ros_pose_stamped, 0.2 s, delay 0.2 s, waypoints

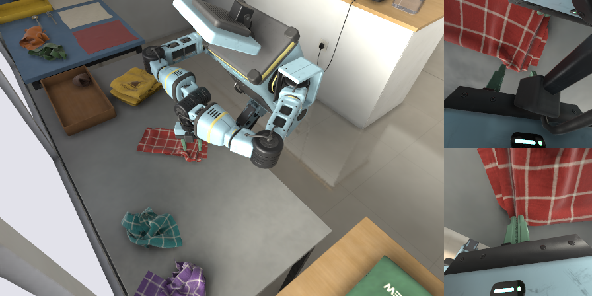R 388 51 17, -1 0 -100, 77 -64 0, 2. L 482 124 66, 0 1 -100, -76 65 1, 50. Base. Camera 845 805 954, -39 -52 -76, -80 60 0
right_pose: {position: {x: 0.3884, y: 0.0510, z: 0.0169}, orientation: {x: -0.905, y: -0.426, z: 0.003, w: 0.000}}
right_gripper: {position: 0.0023}
left_pose: {position: {x: 0.4819, y: 0.1243, z: 0.0662}, orientation: {x: 0.421, y: -0.907, z: -0.004, w: 0.001}}
left_gripper: {position: 0.0500}
base: {forward: 0.0000, left: 0.0000, turn_left: 0.000}

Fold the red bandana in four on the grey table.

right_pose: {position: {x: 0.3824, y: 0.0568, z: 0.0152}, orientation: {x: -0.905, y: -0.425, z: 0.001, w: 0.001}}
right_gripper: {position: 0.0035}
left_pose: {position: {x: 0.4892, y: 0.1327, z: 0.0776}, orientation: {x: 0.419, y: -0.908, z: -0.004, w: 0.001}}
base: {forward: 0.0001, left: 0.0004, turn_left: 0.000}
